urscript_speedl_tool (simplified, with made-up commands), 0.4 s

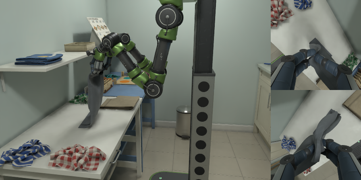R -229 277 1500, -43 90 -3, 71 36 61, 0, tips 0 -5 141, 12 12 146, -12 12 145. L -256 277 1362, -38 92 8, -54 -29 79, 0, tips 0 5 141, 12 -9 145, -12 -6 144. Base. Camera 1451, -1 28 96, 100 3 0

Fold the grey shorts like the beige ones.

right: speedl(in_tool([0.065, -0.061, -0.109, 0.05, 0.12, 0.00]), a=5)
right: rq_move(255)
right: set_thumb([0.000, 0.000, 0.000])
right: set_index([0.000, 0.000, 0.000])
right: set_middle([0.000, 0.000, 0.000])
left: speedl(in_tool([0.049, 0.072, -0.108, -0.12, 0.10, 0.00]), a=5)
left: rq_move(255)
left: set_thumb([0.000, 0.000, 0.000])
left: set_index([0.000, 0.000, 0.000])
left: set_middle([0.000, 0.000, 0.000])
set_base([0.000, 0.000, 0.000])
